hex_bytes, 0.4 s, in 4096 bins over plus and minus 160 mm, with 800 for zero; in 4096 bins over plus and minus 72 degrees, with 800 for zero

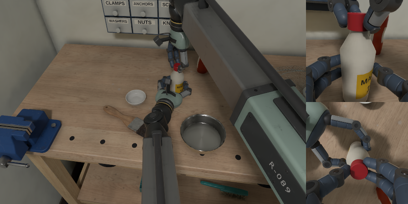R 66 503 637, 0 100 0, -36 0 93, 18, tips 0 -17 144, 12 18 146, -12 19 146. L 64 577 634, 32 19 93, 95 0 -32, 42, tips 0 30 145, 12 -29 146, -12 -29 146. Camera 643, -3 73 68, 100 4 0

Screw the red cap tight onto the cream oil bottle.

81580E80C7FB7FED71F95800800800800800800800800800800800800800800800C8C800800800800800800800800800
